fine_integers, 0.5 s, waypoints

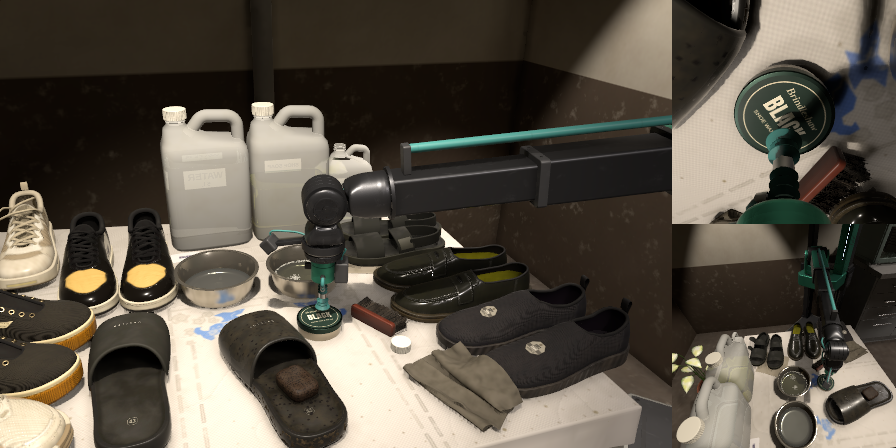R 785 501 46, 0 0 -100, 46 -89 0, 40. Camera 397 1209 573, 42 -81 -42, -89 -47 2
78495,50079,4647,-30486,-7500,-80,4000

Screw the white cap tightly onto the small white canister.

70955,49150,8506,-26935,-16152,-35,4000
